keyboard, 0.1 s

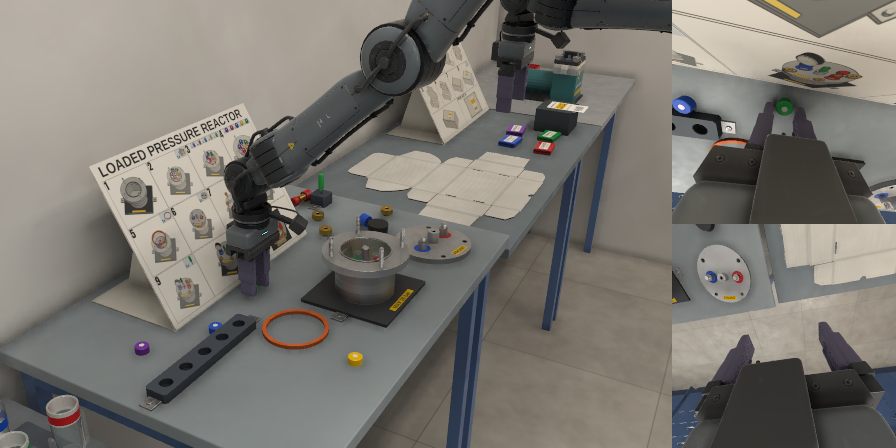R 359 410 1454, 0 100 0, 47 0 88, 94. L -140 671 1154, 0 100 0, 48 0 88, 30. Base. Camera 1510, 0 43 90, 100 -1 0

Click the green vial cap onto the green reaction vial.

L> x15
